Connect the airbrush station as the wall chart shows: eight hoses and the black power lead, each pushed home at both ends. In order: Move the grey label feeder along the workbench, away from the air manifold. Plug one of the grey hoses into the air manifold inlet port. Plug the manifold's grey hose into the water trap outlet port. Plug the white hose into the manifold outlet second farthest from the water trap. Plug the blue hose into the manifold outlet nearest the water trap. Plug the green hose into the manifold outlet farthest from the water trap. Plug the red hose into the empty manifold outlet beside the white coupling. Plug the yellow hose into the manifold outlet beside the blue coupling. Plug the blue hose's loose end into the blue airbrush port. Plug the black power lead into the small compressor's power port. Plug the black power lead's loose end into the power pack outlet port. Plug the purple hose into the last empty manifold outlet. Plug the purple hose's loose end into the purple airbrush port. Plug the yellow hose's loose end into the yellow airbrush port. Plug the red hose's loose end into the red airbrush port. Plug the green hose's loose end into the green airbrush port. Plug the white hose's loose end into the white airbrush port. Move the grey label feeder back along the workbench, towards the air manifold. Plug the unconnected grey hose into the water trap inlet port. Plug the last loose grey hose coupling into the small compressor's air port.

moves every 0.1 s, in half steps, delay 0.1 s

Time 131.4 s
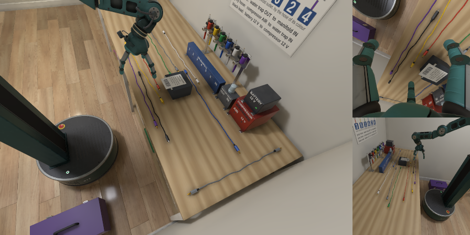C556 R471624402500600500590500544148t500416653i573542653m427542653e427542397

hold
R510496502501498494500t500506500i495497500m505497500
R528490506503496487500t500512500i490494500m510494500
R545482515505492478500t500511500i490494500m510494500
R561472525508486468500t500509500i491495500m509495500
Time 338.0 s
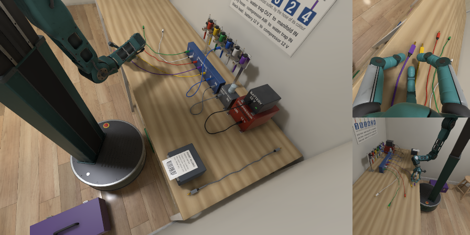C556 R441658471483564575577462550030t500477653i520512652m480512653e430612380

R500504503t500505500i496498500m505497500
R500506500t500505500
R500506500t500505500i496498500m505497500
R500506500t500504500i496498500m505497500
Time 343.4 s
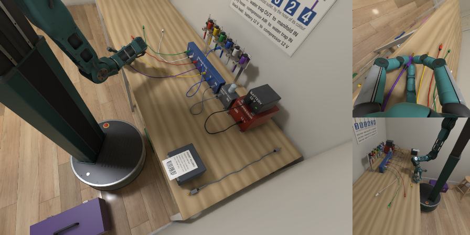C556 R437660467469560574568460561011t500486650i511506649m488507650e431612380

Rt500505498i496497498m507496497
Rt500506498i494497497m509495496
Rt500507497i494496497m510494495
Rt500508496i495497497m510494494
Rt500509496i495497498m511493494
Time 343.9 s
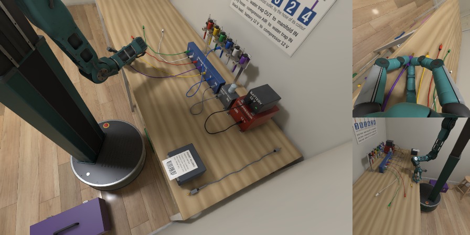C556 R437660467469560574568460561005t500486650i505503647m489506650e431612380

Rt500510495i496498498m512493493
Rt500511495i496498498m513492492
Rt500512494i495497497m515492491
hold
Rt500513494i494496496m517490490
Rt500514493i493496495m518490489
Ri492495494
Rt500515491i491495493m519489487
Rt500516491i490495493m520489486
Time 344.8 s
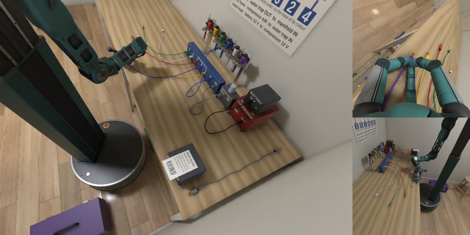C556 R437660467469560574568460561001t500488650i502501645m490506650e431612380

Ri490494492m521488485
R500504500t500517490i489494491m522488484
Rt500513493i491495494m517490489
R500502500t500504498i497498498m506497497
R500500500t500499500i501500500m499500500
R503500503t500499500i501501500m499501500
R505502503t500499500i502501501m499501500
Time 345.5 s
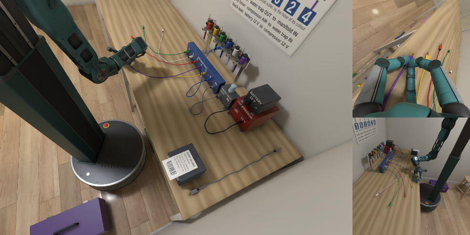C556 R437660467469560574568460561003t500486651i502501645m488507651e431612380

hold
R503504500i501501500
hold
Rt500497502i506504507m496502502
Ri507504507
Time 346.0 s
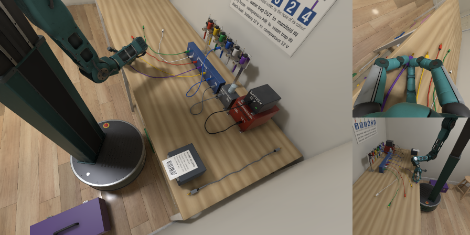C556 R437660467469560574568460561005t500485651i503502646m488507650e431612380

Ri504503506
Rt500511494i488493491m515491491
Rt500525484i470483473m531482475
Rt500534475i464479458m540477460
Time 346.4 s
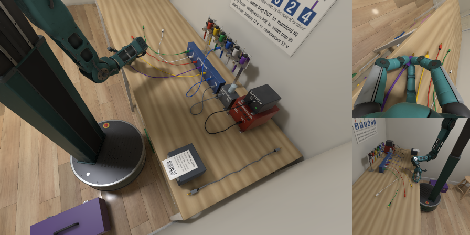C556 R437660467469560574568460561003t500487650i503502648m489506650e431612380

R500504500t500531477i469482465m536479463
Ri470483467m537478462
hold
hold
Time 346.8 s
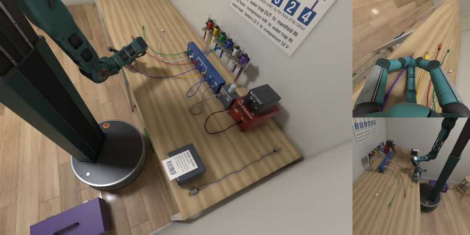C556 R437660467469560574568460561000t500490649i501500646m490506650e431612380

hold
R506488501500502500500
R511468501500504500500
R528446503500510500500t500528479i473484471m536479464
R545438502500516497500t500523484i477487478m531482472
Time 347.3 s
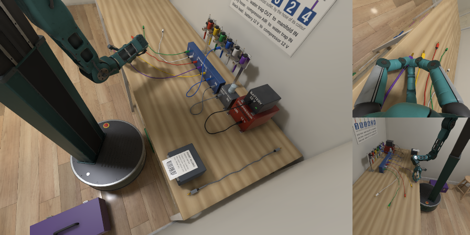C556 R439655467471560574569460560000t500490649i501500645m490506650e431612380

R566438498501524494500t500521487i480489482m528484476
R580442494501530494500
R589446489502534493500
R594452485502536493500
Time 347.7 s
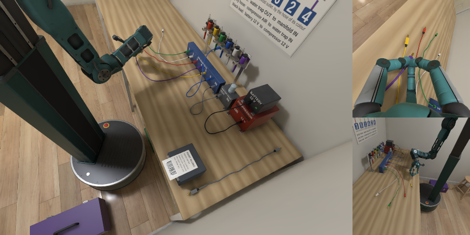C556 R454643467487561578578457546000t500490649i501500646m490506650e433611380

R593456481502536493500t500524483i477487477m531482471
R592458477503534495500t500524484i477487478m531482472
R591458470503534495500t500521486i480489482m528484476
R593460465503534495500
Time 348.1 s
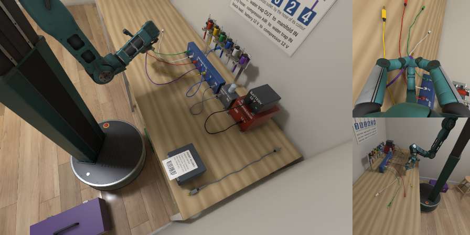C556 R474633462510559580585453525000t500490649i501500646m490506650e436611379

R591462462505532496500
R588462459505532496500
R587464455503530495500
R586466451503530495500
